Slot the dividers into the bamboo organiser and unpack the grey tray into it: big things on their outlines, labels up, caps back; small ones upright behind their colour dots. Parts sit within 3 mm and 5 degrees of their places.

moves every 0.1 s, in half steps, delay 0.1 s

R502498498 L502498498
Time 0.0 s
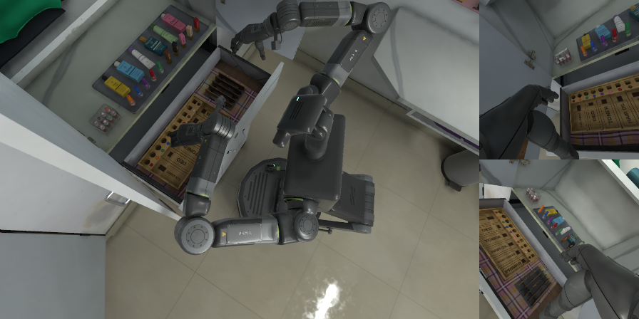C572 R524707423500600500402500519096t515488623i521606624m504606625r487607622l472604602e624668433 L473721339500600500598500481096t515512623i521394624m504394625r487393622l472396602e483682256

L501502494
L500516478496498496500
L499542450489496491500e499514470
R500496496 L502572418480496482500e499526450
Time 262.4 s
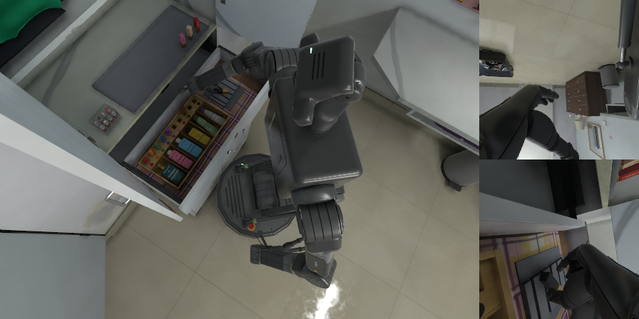C572 R489803445550587500500500600020t515522624i515572625m506543574r490540566l479539559e532720430 L596799248588466535454420539096t515512623i521394624m504394625r487393622l472396602e584731229

R498520500
R498512500
hold
hold
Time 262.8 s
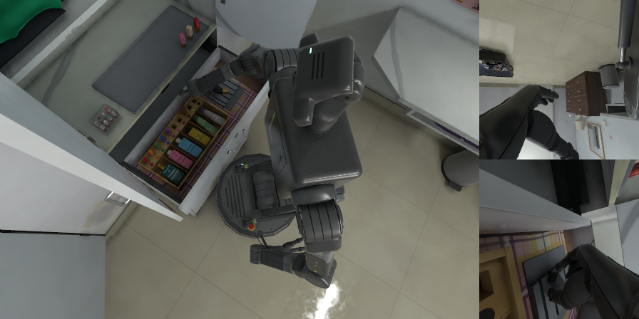C572 R489808445550587500500500600020t515522624i515572625m506543574r490540566l479539559e530721428 L595799248588466535454420539096t515512623i521394624m504394625r487393622l472396602e584731229

Rt500503500i500497500
Rt500505500i500495500
Ri500495500
Rt500504500i500495500
Rt500504500i500495500
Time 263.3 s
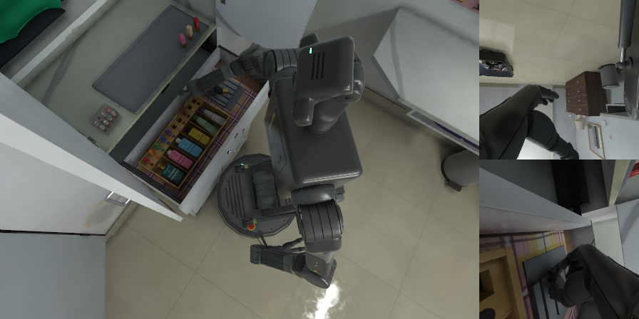C572 R489808445550587500500500600013t515527624i516566626m506543574r490540566l479539559e530721428 L596799248588466535454420539096t515512623i521394624m504394625r487393622l472396602e584731229

Rt500504500i500495500
Rt499504500i500494500
Rt499500500i500498500
Rt501506498i501493498m500500499r500500499
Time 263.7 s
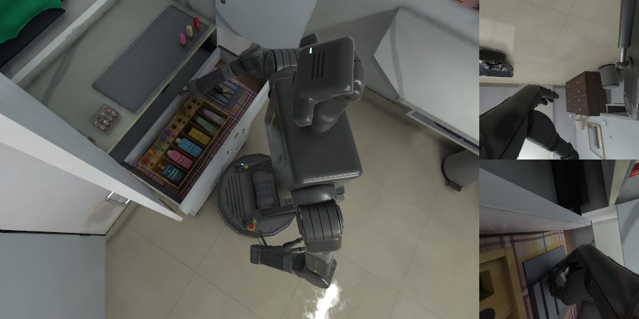C572 R489808445550587500500500600008t515529625i515562626m506543574r490540566l479539559e530721428 L596799248588466535454420539096t515512623i521394624m504394625r487393622l472396602e584731229

Rt502513496i502487495m500500497r500500497l501501498
Rt502518494i503484494
Rm500500497r500500497l501500497
Ri502484494m500500497r500500497l500500498
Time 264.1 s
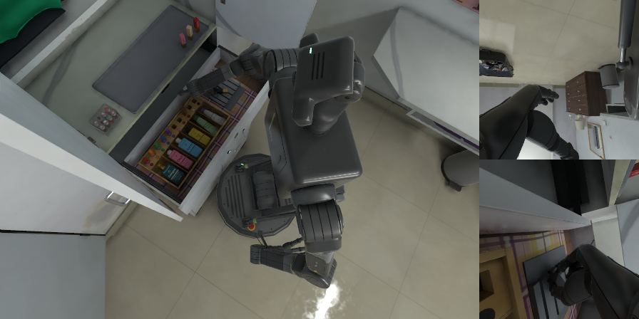C572 R489808445550587500500500600006t516531624i517561625m506544571r490540563l479539557e530721428 L596799248588466535454420539096t515512623i521394624m504394625r487393622l472396602e584731229

Rm500500497r500500497l500500498
Rm500500497r500500497l500500498
R500496498
R500474498m500500497r500501497l500501498
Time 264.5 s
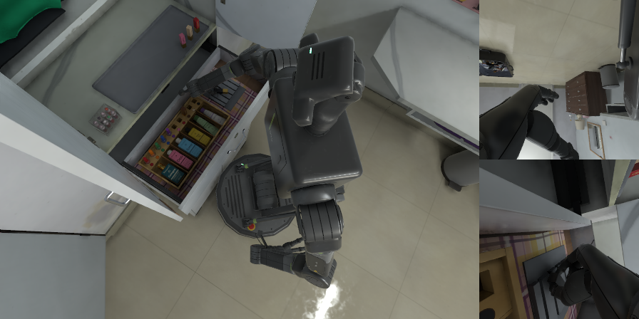C572 R489808445550587500500500600006t515531624i515561625m507544568r490540560l479539554e530721428 L595799248588466535454420539096t515512623i521394624m504394625r487393622l472396602e584731229

R498446500
R496422500498498504500m500500497r500501498l500501498
R494418495495496508500
R491442493490492517500m500501498r500501498l500501498
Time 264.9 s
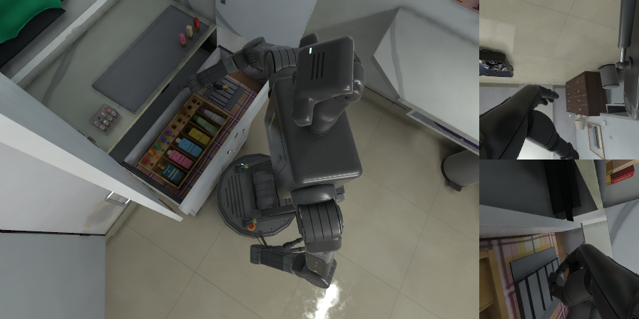C572 R489796445547588500499501600006t515531624i515561625m507544565r490541557l478541552e533717433 L595799248588466534454420539096t515512623i521394624m504394625r487393622l472396602e584731229

R485472490487488525500
R483488488485486529500
R483490488485484533500
R483492488483484532500
